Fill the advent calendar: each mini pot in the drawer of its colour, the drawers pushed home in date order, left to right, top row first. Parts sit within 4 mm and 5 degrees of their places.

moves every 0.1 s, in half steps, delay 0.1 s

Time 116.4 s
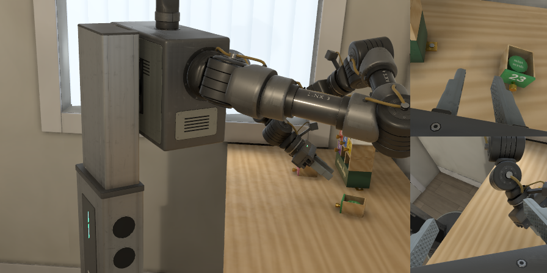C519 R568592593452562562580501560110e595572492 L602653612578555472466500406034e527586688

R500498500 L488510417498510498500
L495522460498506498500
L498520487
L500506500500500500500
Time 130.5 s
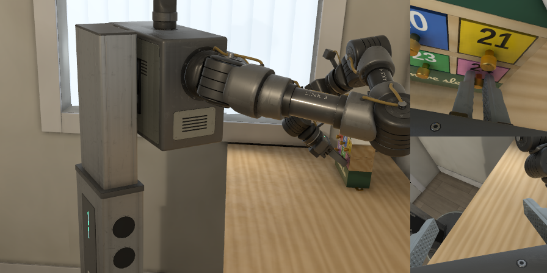C519 R567591594453562562580501560110e595572492 L621654648579561494492500400012e524587693

hold
hold
L514504499499500496522
L502504500
L486504500e494496513
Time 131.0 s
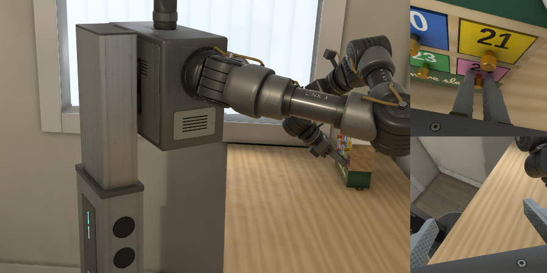C519 R568591593452562562580501560110e595572492 L621654648580560494492500400012e524587694

L467502500e488492522
L438486505e474488544
L417464510500498500500
R497500504 L430430508
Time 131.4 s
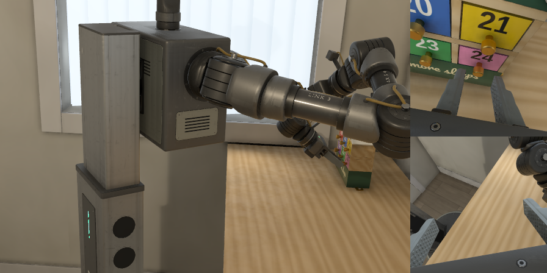C519 R569592593452562563580501560110e595572492 L613653648580559494492500400034e519584702

R500500502 L455400504
L474388499
L478394498502500500500
R500500498 L484420501
